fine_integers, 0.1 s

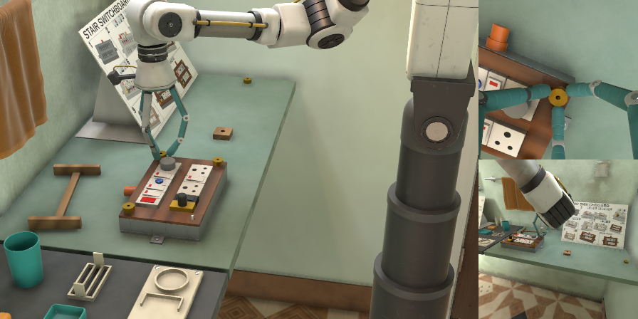R 536 -187 59, -4 9 -100, -13 -99 -8, 21, tips 0 -17 199, 15 8 199, -15 8 200. Base. Camera 88 1057 779, 19 -85 -49, -98 -21 -1
53603,-18716,5850,-30487,2011,761,2101,0,-1679,19921,1485,826,19877,-1471,838,19971,0,0,0

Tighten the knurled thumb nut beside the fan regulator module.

53640,-18742,6383,-29731,-6759,384,2427,0,-1876,19921,1639,967,19879,-1723,997,19973,-2,-12,-2
